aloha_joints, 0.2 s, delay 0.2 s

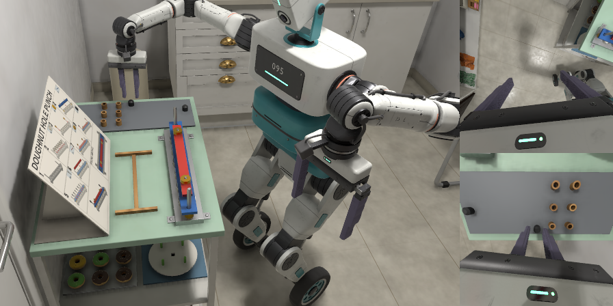R joints 119 87 -120 100 -89 88 -42, 384 -501 61, 0 0 -100, 82 -57 0, 34. L joints 148 59 -130 80 114 -108 14, 430 449 300, 0 0 -100, 0 -100 0, 128. Torso joints 297. Base. Camera 998 816 972, -50 -59 -64, -79 61 6
[2.591, 1.037, -2.266, 1.390, 1.990, -1.878, 0.244, 1.00, 2.072, 1.512, -2.099, 1.746, -1.545, 1.533, -0.738, 0.27, 0.297, 0.000, 0.000, 0.000]

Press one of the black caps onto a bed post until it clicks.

[2.592, 1.038, -2.267, 1.391, 1.989, -1.878, 0.244, 1.00, 2.042, 1.510, -2.105, 1.727, -1.554, 1.508, -0.895, 0.27, 0.297, 0.000, 0.000, 0.000]
